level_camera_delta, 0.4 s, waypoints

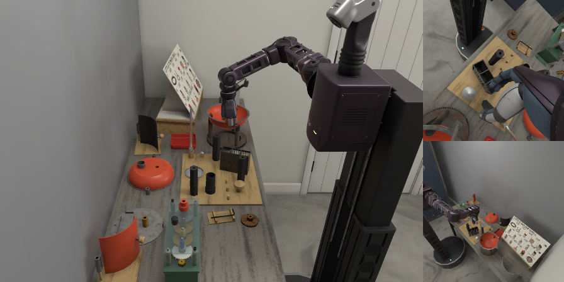R 109 743 1388, 6 84 54, 8 54 -84, 46, tips 12 10 104, 20 69 105, 6 69 105, -9 34 56, -18 33 50. Base. Camera 983, 1 52 85, 100 -3 0

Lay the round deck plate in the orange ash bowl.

R427482373483549508501t500500500i500500500m500500500r500500500l500500500 B500500500
